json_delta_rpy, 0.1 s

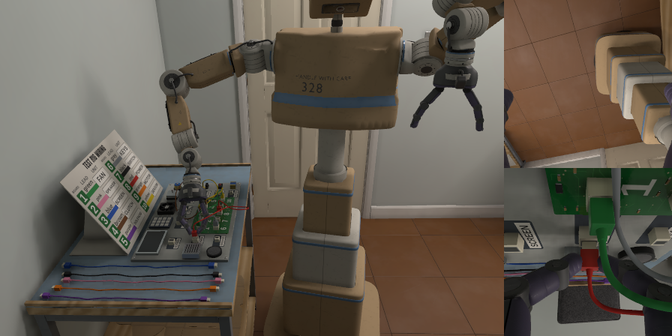R 435 -387 48, 63 22 -74, -26 96 7, 10, tips 0 -12 145, 0 14 146. L 360 303 416, 0 0 -100, 0 -100 0, 126, tips 0 75 146, 0 -74 147. Base. Camera 1364 98 772, -86 -26 -45, -27 96 -5

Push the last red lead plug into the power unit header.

{"right": {"position": {"x": 0.3, "y": 0.1, "z": -2.8}, "grip": 0.00}, "left": {"position": {"x": -0.4, "y": 0.1, "z": 0.1}}}
